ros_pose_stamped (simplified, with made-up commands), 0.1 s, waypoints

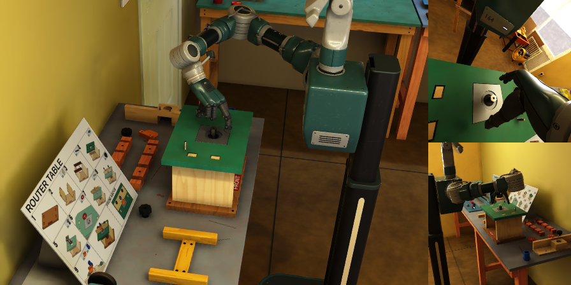R 385 1 246, -2 1 -100, -86 51 2, 96, tips 15 -12 123, 23 106 124, 6 105 125, -10 40 66, -22 39 59. Base. Camera 169 1534 1172, 11 -83 -55, -99 -16 3
pose: {position: {x: 0.3845, y: 0.0006, z: 0.2456}, orientation: {x: 0.493, y: -0.870, z: -0.009, w: 0.006}}
gripper: {position: 0.0960}
thumb: {thumb_x: 0.0150, thumb_y: -0.0119, thumb_z: 0.1230}
index: {index_x: 0.0234, index_y: 0.1059, index_z: 0.1242}
middle: {middle_x: 0.0062, middle_y: 0.1053, middle_z: 0.1250}
ring: {ring_x: -0.0098, ring_y: 0.0402, ring_z: 0.0659}
little: {little_x: -0.0216, little_y: 0.0395, little_z: 0.0593}
base: {forward: 0.0000, left: 0.0000, turn_left: 0.000}

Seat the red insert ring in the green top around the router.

pose: {position: {x: 0.3912, y: -0.0120, z: 0.2583}, orientation: {x: 0.493, y: -0.870, z: -0.006, w: 0.006}}
gripper: {position: 0.0777}
thumb: {thumb_x: 0.0150, thumb_y: 0.0051, thumb_z: 0.1240}
index: {index_x: 0.0234, index_y: 0.0949, index_z: 0.1252}
middle: {middle_x: 0.0061, middle_y: 0.0923, middle_z: 0.1250}
ring: {ring_x: -0.0098, ring_y: 0.0401, ring_z: 0.0653}
little: {little_x: -0.0214, little_y: 0.0395, little_z: 0.0594}
base: {forward: 0.0003, left: 0.0007, turn_left: 0.000}
